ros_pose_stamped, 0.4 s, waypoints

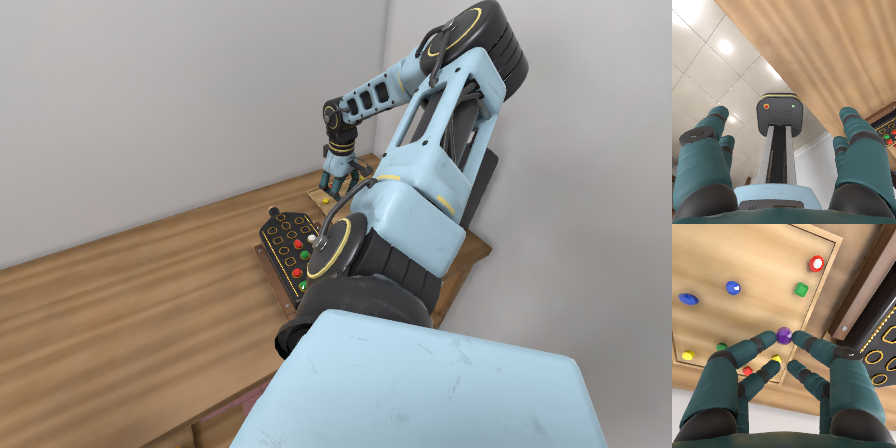R 192 -669 88, 4 -4 -100, 49 87 -1, 15, tips 19 -15 130, 19 16 131, -19 11 130, -19 -12 130. L 445 -37 347, 0 0 -100, 0 -100 0, 112, tips 19 66 131, 19 -66 131, -19 -66 131, -19 66 131. Base. Head -77 44. Camera 70 -83 563, 15 -70 -70, -98 -22 0
right_pose: {position: {x: 0.1918, y: -0.6694, z: 0.0876}, orientation: {x: 0.253, y: 0.967, z: -0.012, w: 0.025}}
right_gripper: {position: 0.0146}
right_thumb: {thumb_x: 0.0187, thumb_y: -0.0152, thumb_z: 0.1304}
right_index: {index_x: 0.0186, index_y: 0.0157, index_z: 0.1307}
right_middle: {middle_x: -0.0186, middle_y: 0.0109, middle_z: 0.1295}
right_ring: {ring_x: -0.0186, ring_y: -0.0119, ring_z: 0.1300}
left_pose: {position: {x: 0.4454, y: -0.0372, z: 0.3474}, orientation: {x: -1.000, y: 0.000, z: 0.001, w: 0.001}}
left_gripper: {position: 0.1117}
left_thumb: {thumb_x: 0.0186, thumb_y: 0.0661, thumb_z: 0.1310}
left_index: {index_x: 0.0186, index_y: -0.0661, index_z: 0.1310}
left_middle: {middle_x: -0.0186, middle_y: -0.0661, middle_z: 0.1310}
left_ring: {ring_x: -0.0186, ring_y: 0.0661, ring_z: 0.1310}
base: {forward: 0.0000, left: 0.0000, turn_left: 0.000}
head: {pan: -1.351, tilt: 0.775}

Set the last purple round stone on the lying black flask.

right_pose: {position: {x: 0.2584, y: -0.5771, z: 0.0943}, orientation: {x: 0.187, y: 0.982, z: -0.004, w: 0.027}}
right_gripper: {position: 0.0003}
right_thumb: {thumb_x: 0.0187, thumb_y: -0.0140, thumb_z: 0.1306}
right_index: {index_x: 0.0186, index_y: 0.0124, index_z: 0.1297}
right_middle: {middle_x: -0.0186, middle_y: 0.0110, middle_z: 0.1296}
right_ring: {ring_x: -0.0186, ring_y: -0.0121, ring_z: 0.1298}
left_pose: {position: {x: 0.4452, y: -0.0371, z: 0.3474}, orientation: {x: -1.000, y: 0.000, z: 0.001, w: 0.001}}
head: {pan: -1.349, tilt: 0.776}
